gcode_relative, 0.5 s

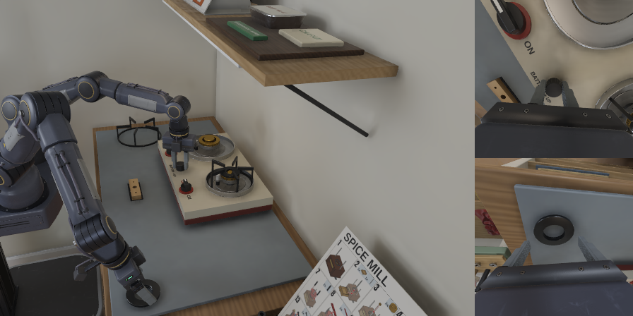R 381 -620 52, 40 7 -91, -17 99 0, 98. L 583 -143 97, 1 1 -100, 87 -49 0, 30. Base. Camera 335 -1343 827, 31 81 -50, 94 -34 4

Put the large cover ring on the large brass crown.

T2 G91 G1 X0.9 Y-0.7 Z-0.3 A-0.2 B0.4 C-49.5 S43.5
